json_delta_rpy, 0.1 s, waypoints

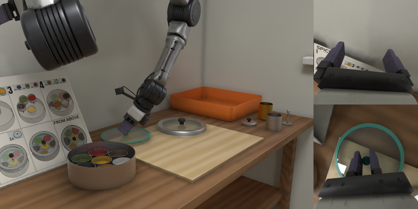R 188 -244 47, 54 27 -80, 45 -89 0, 20. L 281 80 441, 95 14 -27, 18 -98 12, 94. Base. Camera -601 572 429, 60 -76 -25, -79 -62 0

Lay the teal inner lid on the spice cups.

{"right": {"position": {"x": 0.5, "y": -0.3, "z": 16.8}, "rotation": {"roll": -0.4, "pitch": 0.5, "yaw": 0.0}, "grip": 0.11}, "left": {"position": {"x": -0.1, "y": -0.3, "z": -0.4}, "rotation": {"roll": 0.2, "pitch": 0.0, "yaw": 0.0}}, "base": {"forward": 0.3, "left": 0.3, "turn_left": 0.0}}
